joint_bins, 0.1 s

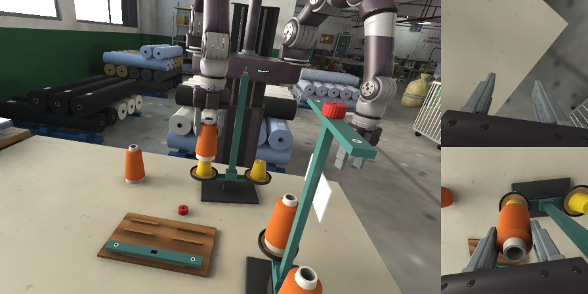R joints -16 40 27 81 -1 32 1, 479 -72 207, 0 -1 -100, -27 96 -1, 51. L joints 24 45 31 82 1 22 -1, 435 356 150, 0 -1 -100, -40 92 -1, 60. Torso joints 832. Base. Camera 1124 21 460, -91 -7 -42, -13 99 10

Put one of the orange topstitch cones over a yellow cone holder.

128 134 129 125 128 124 128 113 128 128 128 128 128 128 128 162 128 128 128 128
